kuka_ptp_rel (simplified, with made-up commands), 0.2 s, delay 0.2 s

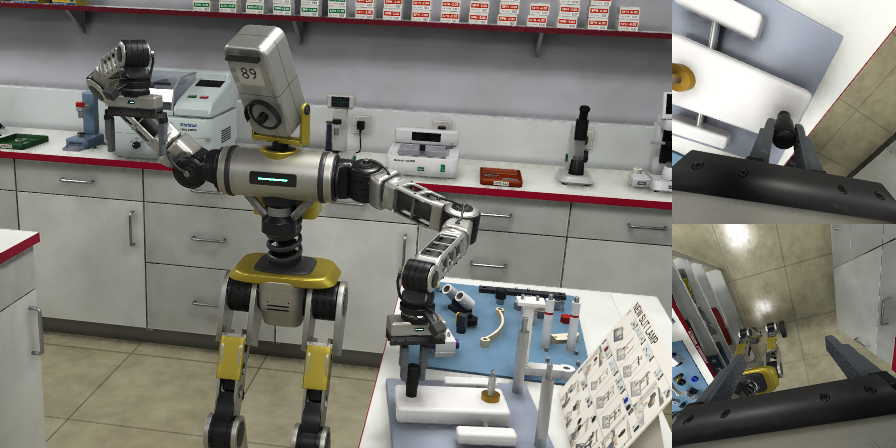R joints -5 132 43 103 -39 106 -140, 301 -269 483, 0 0 -100, 0 -100 0, 110. L joints 75 57 -82 75 -97 84 36, 504 394 106, 1 0 -100, 32 -95 0, 26. Torso joints 417. Base. Camera 2003 468 846, -95 -15 -28, -17 98 4

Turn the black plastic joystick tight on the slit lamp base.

L: PTP_REL {A1 0.06, A2 -0.02, A3 -0.10, A4 -0.11, A5 0.18, A6 -0.04, A7 -23.65}
L: GRIP(16.2)
